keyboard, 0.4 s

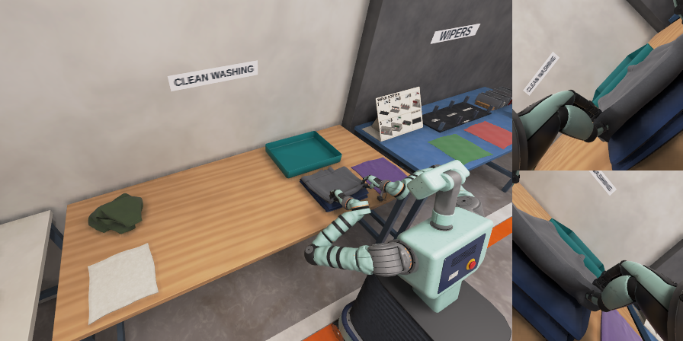R 574 988 1009, -22 87 43, -39 -49 78, 0, tips 18 35 103, 19 49 106, 7 46 105. L 381 987 911, -22 87 44, 39 49 -78, 0, tips 16 -34 103, 18 -48 106, 7 -47 105. Base. Camera 1064, -1 65 76, 100 2 0

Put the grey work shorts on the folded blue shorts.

R> d3 f5 s5 k2 l1 thumb 0 -1 1 L> d3 f6 s6 k2 l1 x1
